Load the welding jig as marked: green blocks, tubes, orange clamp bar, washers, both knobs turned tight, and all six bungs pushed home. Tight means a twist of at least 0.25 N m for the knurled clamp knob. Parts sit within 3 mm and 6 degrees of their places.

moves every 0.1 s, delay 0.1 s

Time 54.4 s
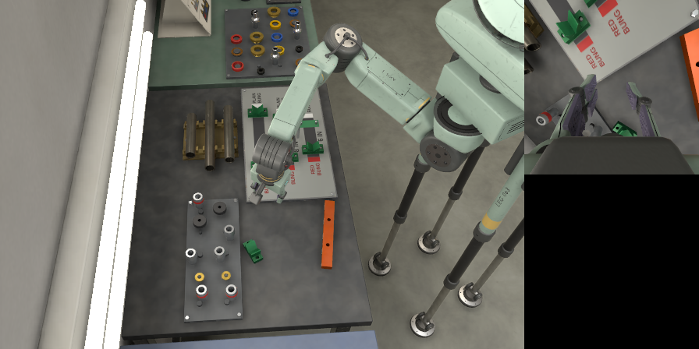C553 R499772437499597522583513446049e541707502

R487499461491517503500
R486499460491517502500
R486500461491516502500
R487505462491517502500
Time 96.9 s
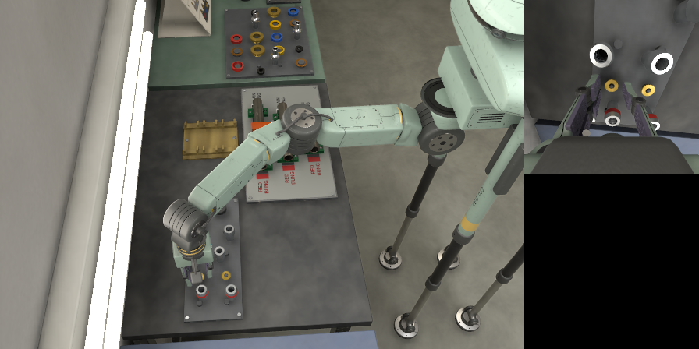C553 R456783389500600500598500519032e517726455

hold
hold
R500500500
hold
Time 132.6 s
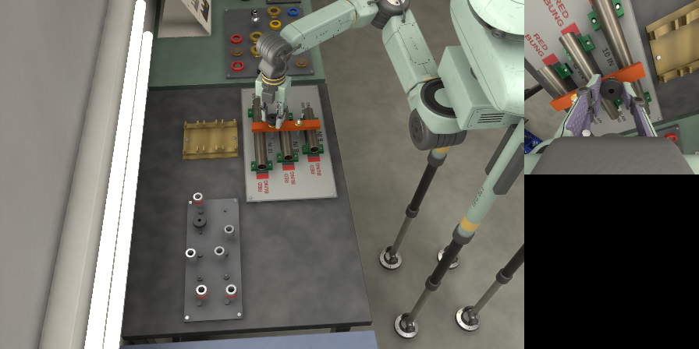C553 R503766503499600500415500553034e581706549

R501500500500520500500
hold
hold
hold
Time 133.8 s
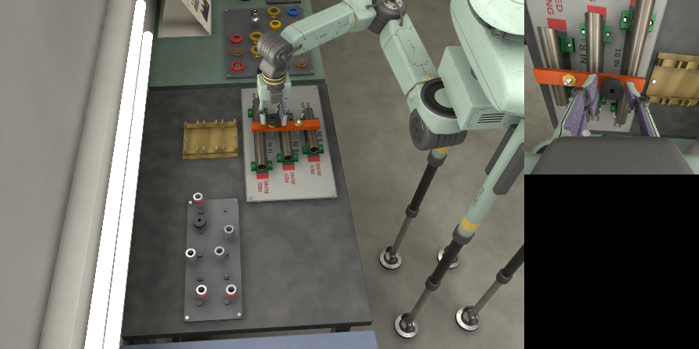C553 R503766503499600500406499466044e579714551

R499500500500446500500
R500500500500445500500
R500500500500445500500
R500500500501446500500e501498500
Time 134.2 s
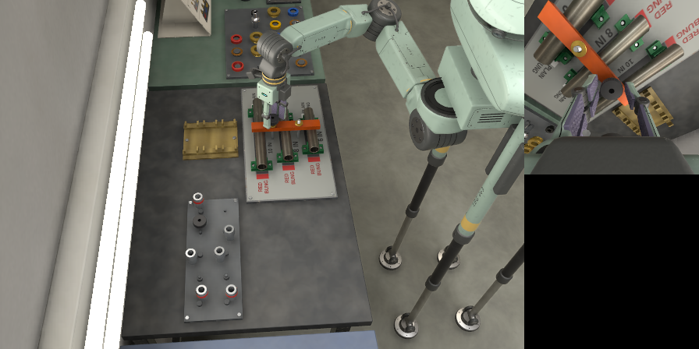C553 R503766503499600499456499410044e578721552

R500500500501446500500
R500500500501446500500e500499500
R500501500500446500500e502496500
R500500500500446500500
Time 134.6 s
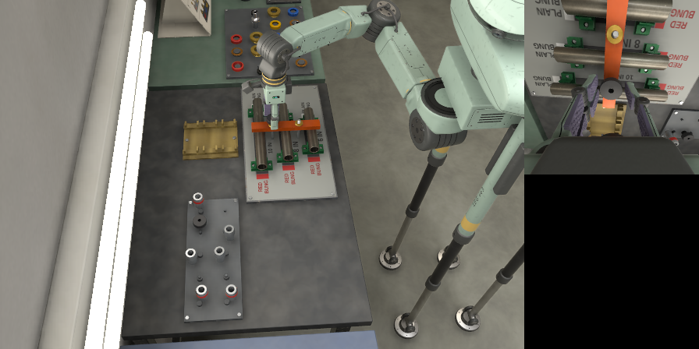C553 R503766503499600500532500405044e578719552

R500499500500446500500
R500500500500445500500e501499500
R500501500501445500500e502496500
R500500500501446500500
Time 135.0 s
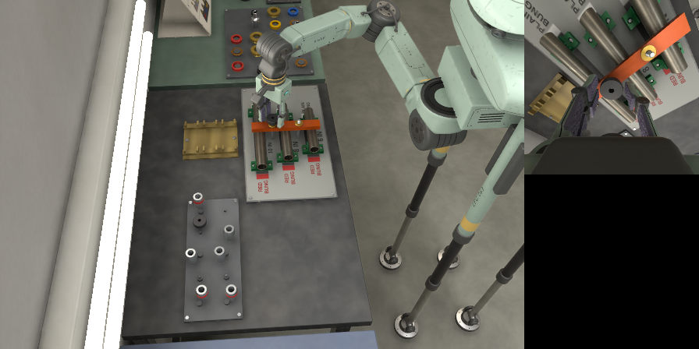C553 R503766503499600500589500454044e578719552

R500500500500445500500e501498500
R500500500500446500500e503495500
R500499500500446500500
R500500500500446500500e499502500
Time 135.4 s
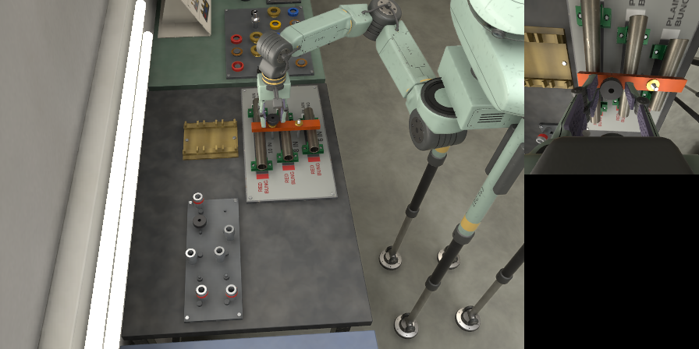C553 R503766503500600500596501529044e578720552

R499501500500446500500e502496500
R500500500501446500500
R500500500501446500500e498506501
R500500500500445500500e501498500
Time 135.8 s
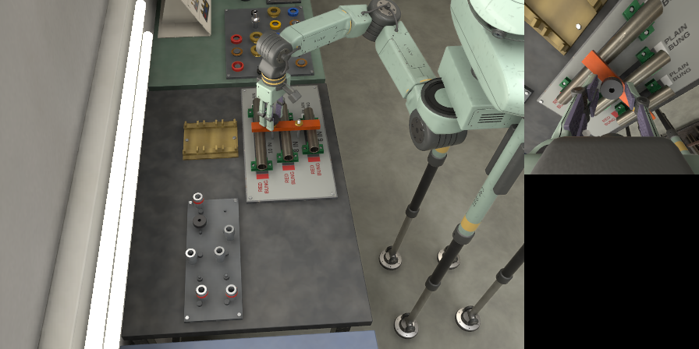C553 R503766503500600500548500588044e577720552

R500500500500446500500
R500499500500447500500
R500500500500455500500
R500500500501469501460
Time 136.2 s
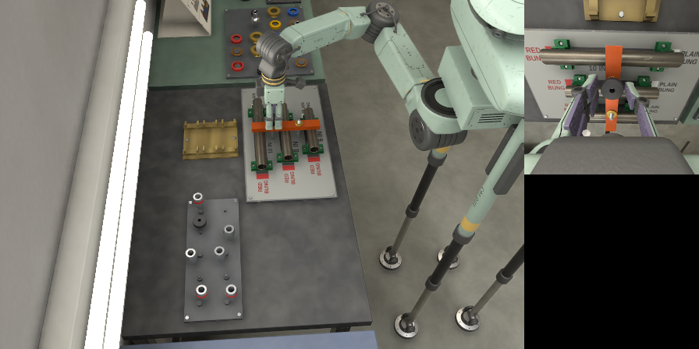C553 R503766503500600500478500598044e577723552

R500500500500493501460
R500500500500519500460e502492499
R500500500500540499461
R501500500500553499500
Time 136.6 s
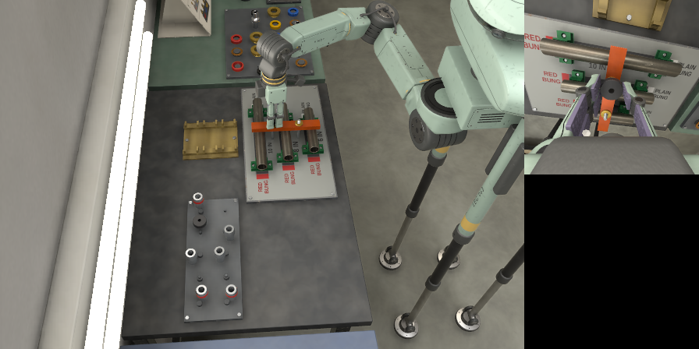C553 R503766503499600500494500600034e577721552

R501500500499557500500
R501500500499558500500
R500500499499559500500
R500500499499560500500
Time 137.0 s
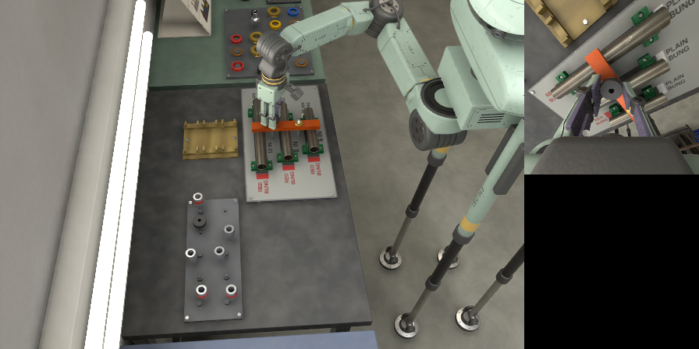C553 R503766503500600500569500573034e579714551

R500500499499559500500
R500500499499558500500
R500500499499558500500e502492498
R500500499500558500500e501495499
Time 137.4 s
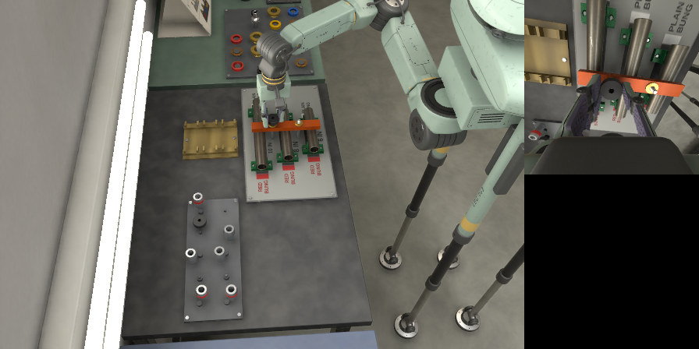C553 R503766503499600500600501499034e581708550

R500500499499559500500e500500500
R500500499499558500500e500501500
R500500499499558500500e501499500
R500500499499559500500e499503501
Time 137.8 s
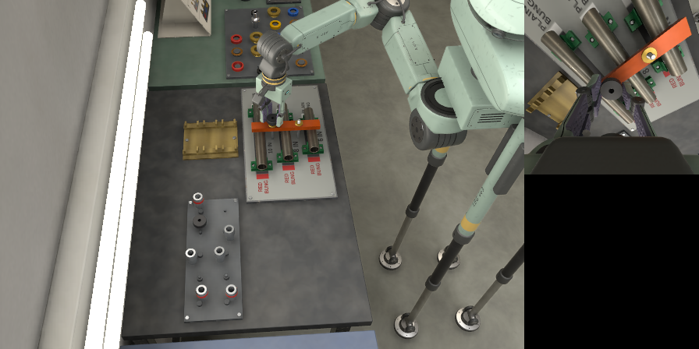C553 R503766503499600500567501426034e581708550

R500500499499559500500
R500500500499559500500e499504501
R500500500499559500500e500501500
R500500500499559500500e500506502
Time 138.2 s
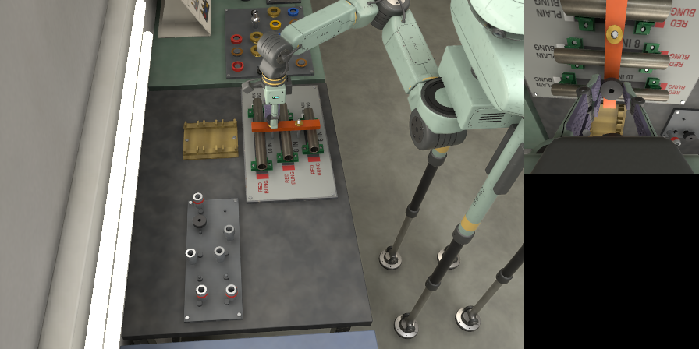C553 R503766503499600501491501400034e581708550

R500500500499559500500e500502501
R500500500499558500500
R500500500499559501500e502499500
R500500500499559501500e501501500
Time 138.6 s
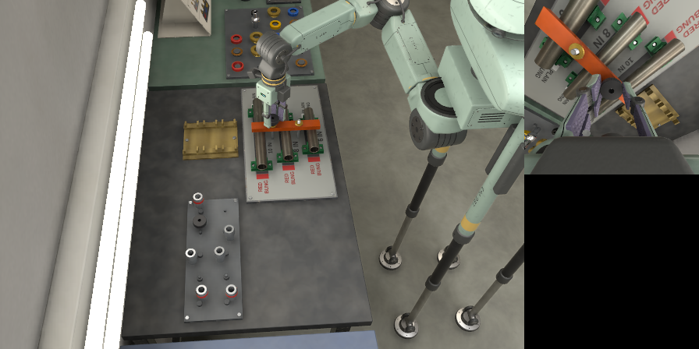C553 R503766503500600501421500439034e581707549

R500500500499559501500e501504502
R500500500499559501500e501501501
R500500500499558501500
R500500500499558501500
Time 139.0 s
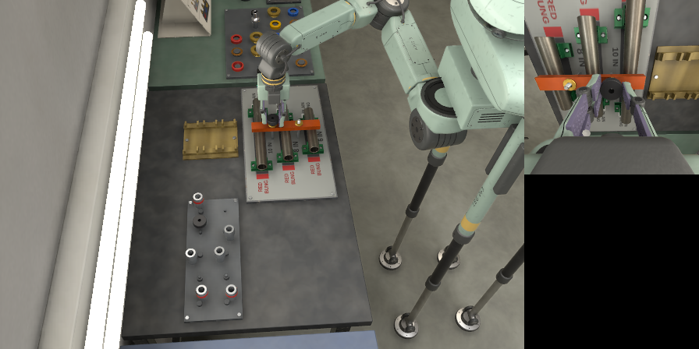C553 R503766503500600500402500518034e581707549

R501500500500549500500
R501500500500536500500
R501500500500520500500
hold
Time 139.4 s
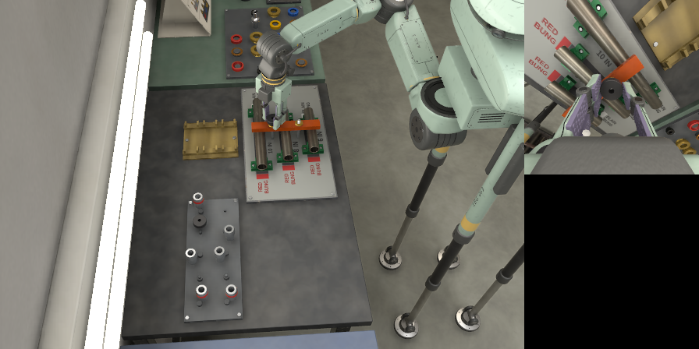C553 R503766503499600500423500564034e582701547

hold
hold
R501500500500487500510e498508503
R501500500500473500500
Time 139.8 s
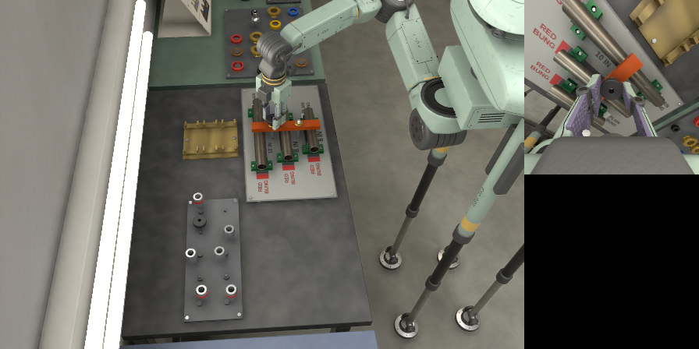C553 R503766503499600500422500562035e582701547

R500500500500458500500
R500500500501447500500
R500501500501443500500
R500500499501442500500e495522506
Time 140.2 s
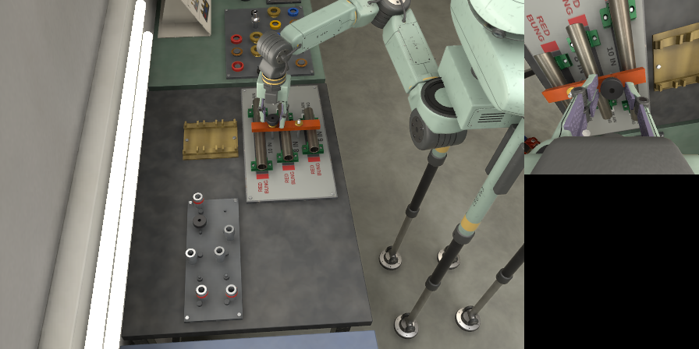C553 R503766503499600500400499500044e581708550

R500500500500441500500
R500500500500441500500
R500500500500442500500
R500500499501442500500
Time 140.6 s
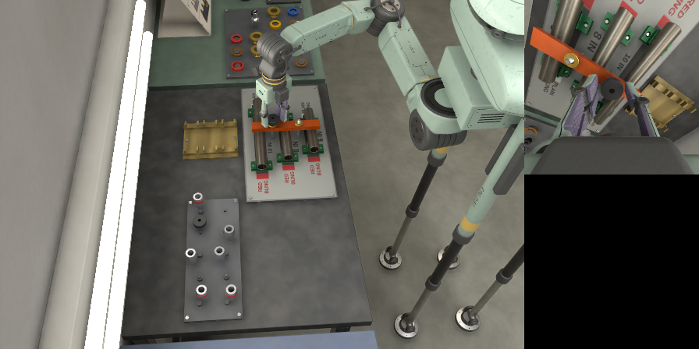C553 R503766503499600499433499426044e579716552

R500500500501441500500
R500500500500442500500e499505501
R500500500500442500500e500500500
R500500500500442500500
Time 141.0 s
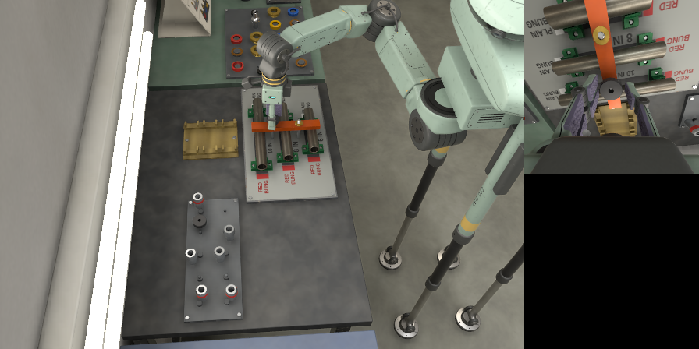C553 R503766503499600500510500400044e578719552

R500501500500443500500e500500500
R499501501500442501500e502497500
R500500501501442501500
R500500500501442500500e500500500
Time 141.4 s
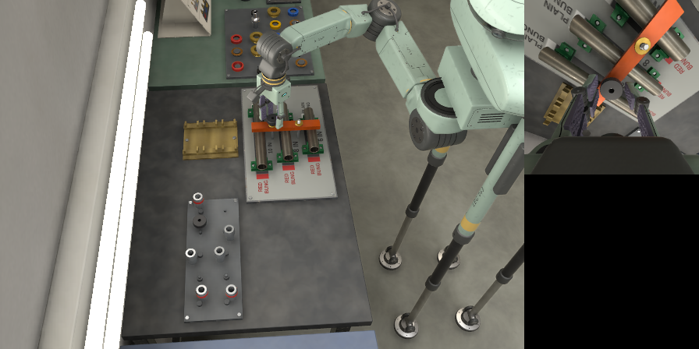C553 R503766503499600500579500439044e578720552

R500500499501442500500e500496499
R500499500500441500500
R500500500500442500500e501501501
R500501500500442500500e501498500
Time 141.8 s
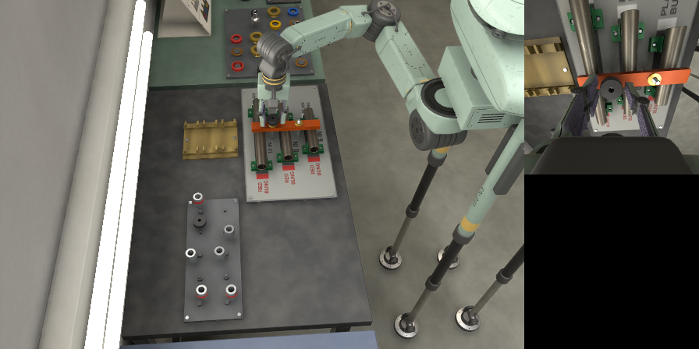C553 R503766503499600499598501517044e578720552

R500500500501443500500
R500500500501443500500e500500500
R500500500501442500500e500496499
R500499500500441500500
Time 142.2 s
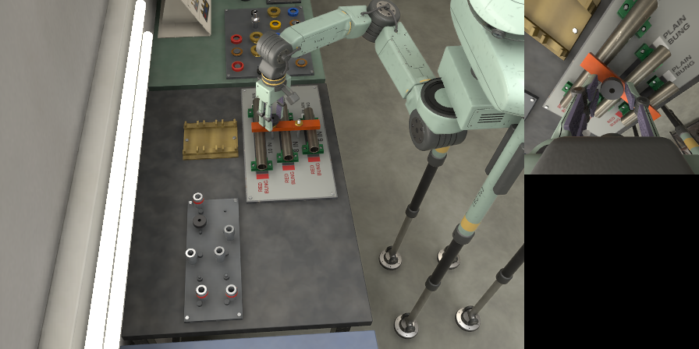C553 R503766503500600500555500584044e578719552

R500500500500442500500
R500501500500443500500
R500500500501453500500
R500499500501466500460
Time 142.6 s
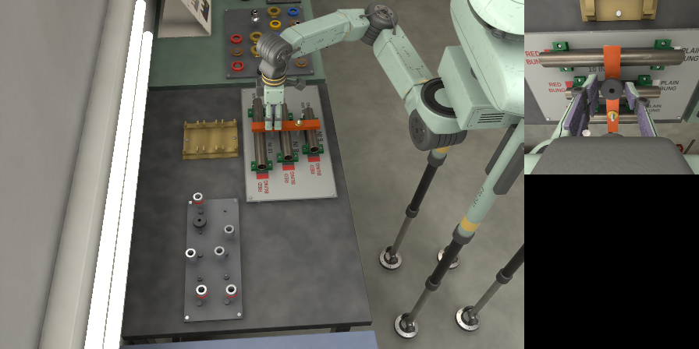C553 R503766503500600500481500598044e576725553

R500500500500492500460
R500501500500518500460
R500500500500540500462
R500500500499552500500e505485499
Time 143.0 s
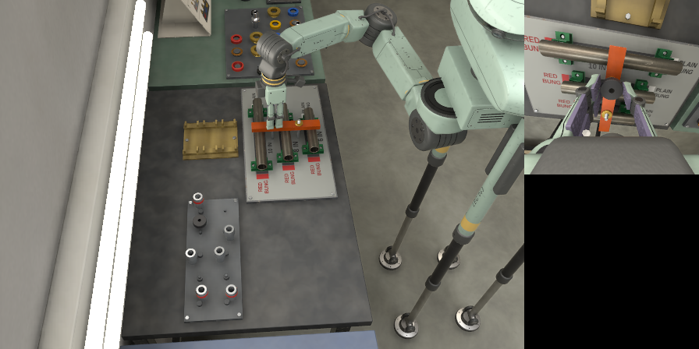C553 R503766503499600500496500600035e577724552

R500500500499557500500
R500500500499559500500
R500500500500558500500
R500500500500559500500
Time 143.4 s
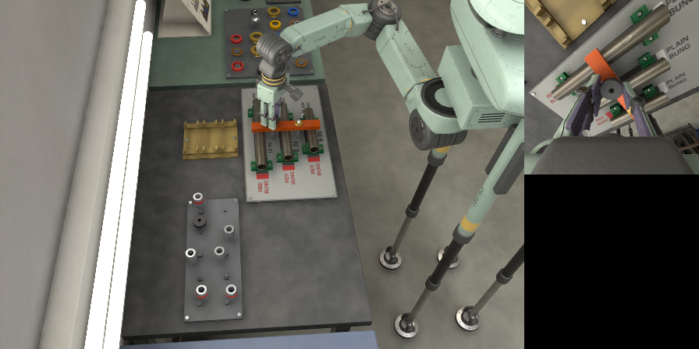C553 R503766503500600500571500571034e578717552

R500500500499557500500
R500500500499558500500
R500500499500559500500
R500500499500560500500
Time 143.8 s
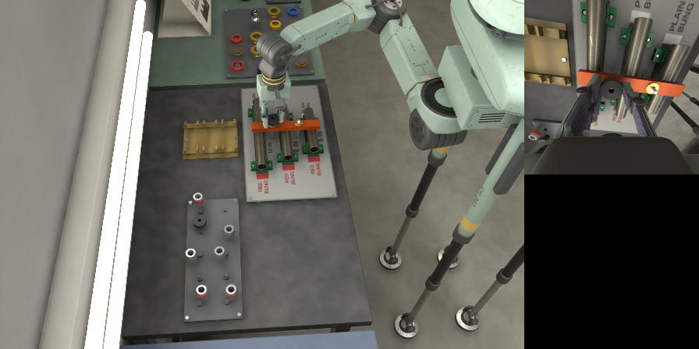C553 R503766503499600500600501496034e580710550

R500500500500558500500e502493498
R500500500499558500500
R500500500499559500500e500504501
R500500499499559500500e500501500
